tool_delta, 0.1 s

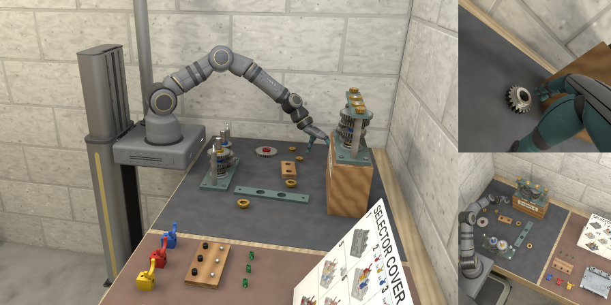R 345 606 1338, 8 99 -6, 81 -10 -58, 81, tips 13 -10 103, 20 89 104, 6 89 105. Base. Camera 1478, 0 41 91, 100 0 0

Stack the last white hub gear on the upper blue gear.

R499511491503499500500t500502501i500497501m500498500 B500500500
